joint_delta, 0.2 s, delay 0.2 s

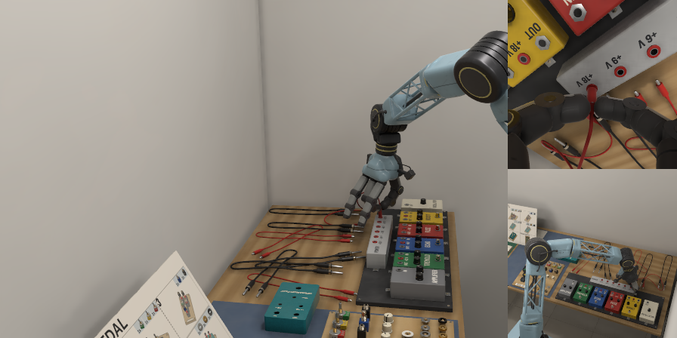R joints -22 34 -61 104 -144 -56 67, 663 -261 84, 10 -7 -99, 51 86 -1, 3, tips 0 -14 158, 30 104 172, 0 12 160, -30 103 172. Torso joints 319. Base. Camera 241 1500 722, 41 -87 -27, -91 -41 -5

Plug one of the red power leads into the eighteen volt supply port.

R493493488487489480509513t500494500i500520486m500506500r500522485
